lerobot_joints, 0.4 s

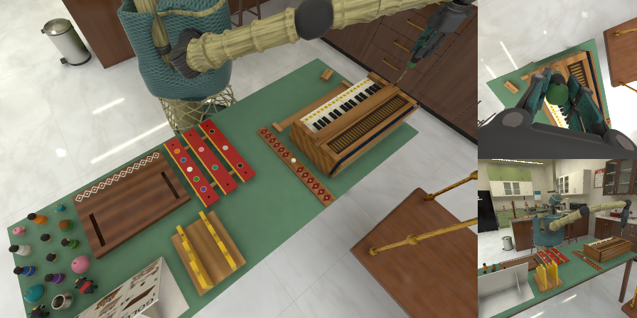R joints 120 7 55 40 132 96 15, 972 -71 321, 0 0 -100, 19 -98 0, 30. Torso joints 456. Base. Camera 481 -998 890, -12 47 -87, 97 23 -1
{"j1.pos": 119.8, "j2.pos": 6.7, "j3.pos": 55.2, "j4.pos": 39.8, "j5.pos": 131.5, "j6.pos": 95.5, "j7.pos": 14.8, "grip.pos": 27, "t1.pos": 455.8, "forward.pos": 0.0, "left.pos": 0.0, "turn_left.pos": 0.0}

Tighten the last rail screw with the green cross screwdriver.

{"j1.pos": 118.9, "j2.pos": 7.5, "j3.pos": 59.1, "j4.pos": 40.6, "j5.pos": 127.8, "j6.pos": 96.3, "j7.pos": -29.9, "grip.pos": 0, "t1.pos": 455.8, "forward.pos": 0.0, "left.pos": 0.1, "turn_left.pos": 0.0}
